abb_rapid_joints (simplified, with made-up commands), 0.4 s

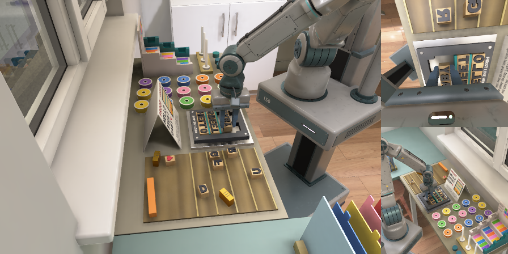R joints -57 38 -69 134 54 45 65, 413 -1 34, 0 0 -100, 90 -44 0, 27. Torso joints 453. Base. Camera 883 545 633, -39 -65 -65, -85 53 -2
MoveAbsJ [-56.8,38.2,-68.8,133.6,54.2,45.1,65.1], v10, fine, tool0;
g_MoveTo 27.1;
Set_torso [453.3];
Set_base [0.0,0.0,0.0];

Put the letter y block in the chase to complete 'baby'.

MoveAbsJ [-57.1,38.1,-69.0,133.6,54.0,45.2,65.3], v10, fine, tool0;
g_MoveTo 42.1;
